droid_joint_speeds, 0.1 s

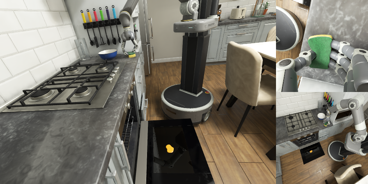R joints 19 39 -9 102 -3 46 -15, 557 -242 886, 0 0 -100, 87 -49 0, 34, tips 0 -27 174, 30 29 177, 0 30 177, -30 29 177. Torso joints 781. Camera 1226 720 1159, -50 -70 -51, -76 64 -12

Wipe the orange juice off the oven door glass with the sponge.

[0.00, 0.00, 0.00, 0.00, 0.00, 0.00, 0.00, 0.85, 0.000, -0.024, 0.008, 0.000, 0.000, 0.000, 0.000, 0.013, 0.002, 0.000, 0.019, 0.007, 0.000]
